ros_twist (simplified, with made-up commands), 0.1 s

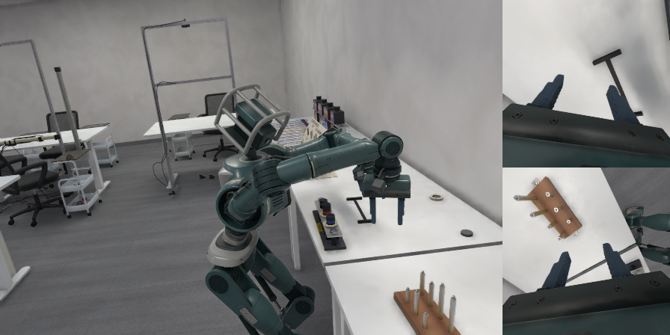R 500 -315 268, 1 1 -100, -100 3 -1, 55. L 470 163 128, 21 8 -97, -87 46 -15, 73. Base. Camera 460 -1242 747, -32 89 -32, 95 30 -11

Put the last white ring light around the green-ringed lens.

right_twist: {linear: {x: 0.000, y: 0.000, z: 0.000}, angular: {x: 0.00, y: 0.00, z: 0.00}}
right_gripper: {position: 0.055}
left_twist: {linear: {x: 0.146, y: 0.145, z: -0.033}, angular: {x: -0.24, y: -0.32, z: 1.25}}
left_gripper: {position: 0.073}
cmd_vel: {linear: {x: 0.000, y: 0.000}, angular: {z: 0.00}}
